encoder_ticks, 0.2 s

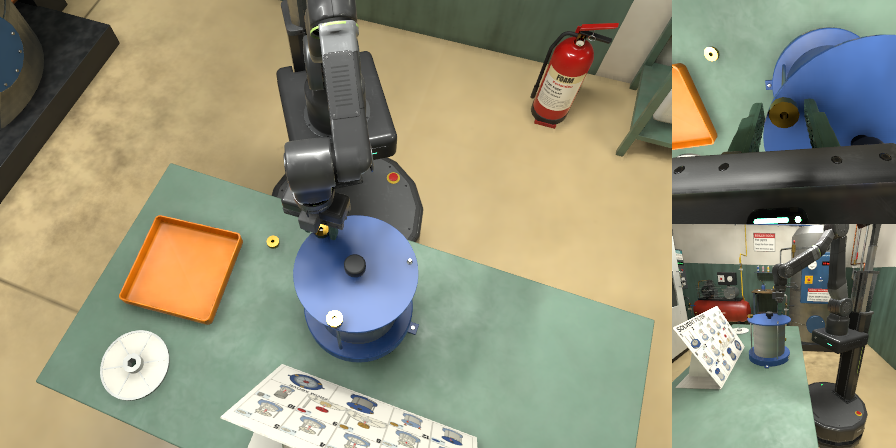R joints 5 21 99 0 61 26, 448 -102 242, 0 0 -100, 52 85 0, 41. Torso joints 466. Base. Camera 917 -111 1170, -45 4 -89, 20 98 -6
2109,2285,3169,2050,2737,2343,41,466,0,0,2048

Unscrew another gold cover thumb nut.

2109,2285,3168,2050,2737,2679,41,466,0,0,2048
